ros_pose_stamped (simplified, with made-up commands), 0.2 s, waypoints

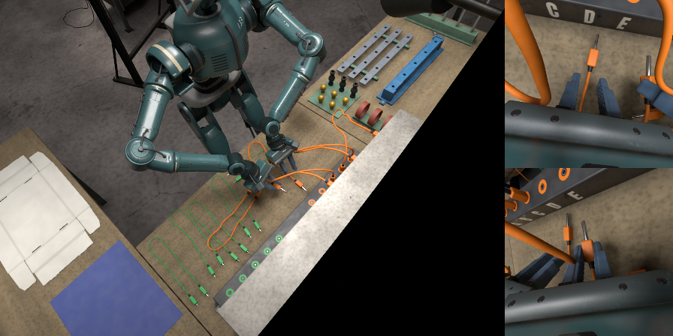R 493 -193 64, 47 41 -78, 8 -90 -42, 15. L 489 -102 55, 51 -3 -86, -8 -100 -1, 27. Base. Camera 872 -577 1134, -40 31 -86, 72 68 -9
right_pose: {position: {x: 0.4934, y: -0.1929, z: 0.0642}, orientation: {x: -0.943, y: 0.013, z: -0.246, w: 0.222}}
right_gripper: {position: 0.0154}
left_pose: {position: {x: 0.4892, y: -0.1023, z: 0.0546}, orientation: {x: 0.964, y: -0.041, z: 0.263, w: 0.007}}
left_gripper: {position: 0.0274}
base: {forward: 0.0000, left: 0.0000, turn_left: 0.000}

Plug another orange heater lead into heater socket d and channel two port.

right_pose: {position: {x: 0.4934, y: -0.1929, z: 0.0642}, orientation: {x: -0.944, y: 0.014, z: -0.246, w: 0.220}}
right_gripper: {position: 0.0004}
left_pose: {position: {x: 0.5034, y: -0.1027, z: 0.0446}, orientation: {x: 0.964, y: -0.041, z: 0.263, w: 0.007}}
base: {forward: 0.0000, left: 0.0000, turn_left: 0.001}
